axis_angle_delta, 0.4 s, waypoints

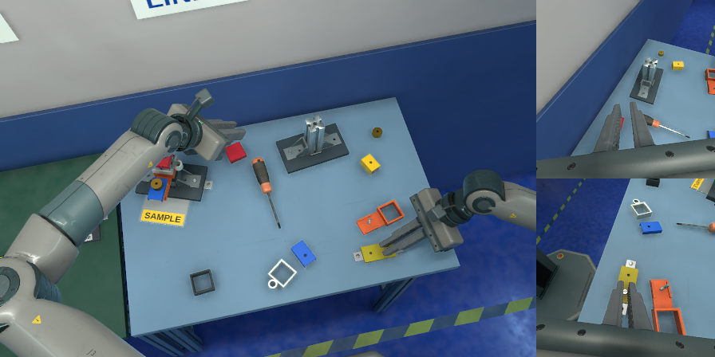R 439 -99 26, -5 61 -79, 100 8 0, 9. L 721 188 198, 37 -53 -76, -82 -57 0, 18. Base. Camera 154 213 1123, 43 -7 -90, -22 -98 -3

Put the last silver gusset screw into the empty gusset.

right position: 0.5 0.0 4.8; rotation: 0.31 -0.95 0.09 0.1; gripper: 0.0
left position: 0.0 0.0 0.0
base: 0.0 0.0 0.0
